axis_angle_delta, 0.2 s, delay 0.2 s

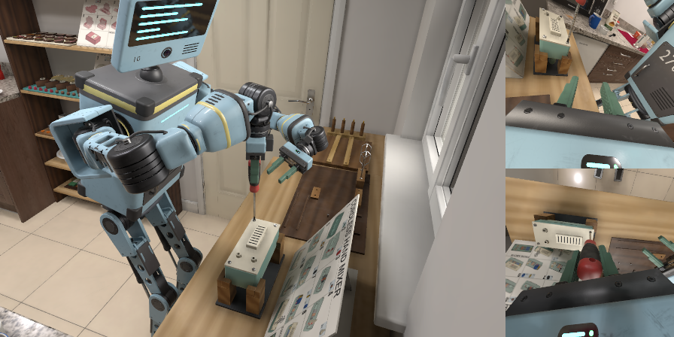R 466 -172 292, -1 0 -100, -34 94 0, 33. L 476 24 182, -46 -81 -35, -88 40 24, 42. Base. Camera 714 -910 760, -28 82 -50, 94 33 2

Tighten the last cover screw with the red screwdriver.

right position: 0.0 0.2 -0.2; rotation: 0.00 0.01 -1.00 40.7; gripper: 0.0
left position: 0.0 0.0 0.0
base: 0.0 0.0 0.0
